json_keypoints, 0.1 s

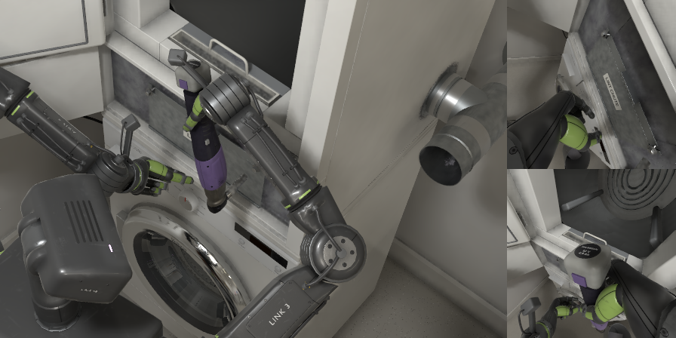R 470 55 432, -13 43 -89, 99 4 -12, 33, tips 15 19 124, 21 66 125, 4 69 126, -12 71 121, -28 90 109. L 477 88 219, 58 -69 -44, -38 -70 60, 14, tips 15 -26 125, 16 -68 126, 7 -43 74, -10 -40 66, -22 -39 60. Base. Camera -388 -498 1583, 56 28 -78, 53 -85 8
{"right": {"points": [485.4, 3.5, 539.4, 443.4, 54.0, 435.5, 496.3, 56.2, 428.9], "thumb": [14.8, 19.2, 124.2], "index": [20.8, 66.0, 125.2], "middle": [4.4, 69.1, 125.5], "ring": [-12.4, 70.8, 120.9], "little": [-27.6, 90.2, 108.9]}, "left": {"points": [407.9, 170.4, 272.4, 470.5, 75.8, 229.7, 483.6, 100.0, 209.2], "thumb": [15.1, -26.1, 124.6], "index": [15.7, -67.7, 126.0], "middle": [6.6, -43.3, 74.1], "ring": [-9.6, -39.8, 66.2], "little": [-21.7, -39.1, 59.6]}, "base": [0.0, 0.0, 0.000]}

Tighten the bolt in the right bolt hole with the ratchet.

{"right": {"points": [489.7, 3.3, 541.6, 454.7, 53.7, 436.6, 492.8, 54.9, 431.6], "thumb": [15.6, 37.0, 120.2], "index": [20.6, 64.7, 125.0], "middle": [4.7, 58.2, 121.4], "ring": [-11.9, 67.0, 120.3]}, "left": {"points": [407.5, 170.7, 272.5, 470.1, 76.1, 229.9, 483.2, 100.3, 209.3], "thumb": [15.2, -25.5, 124.7], "index": [15.6, -67.5, 126.0], "middle": [6.1, -43.4, 74.0], "ring": [-9.7, -40.4, 65.4], "little": [-21.5, -39.2, 59.2]}}
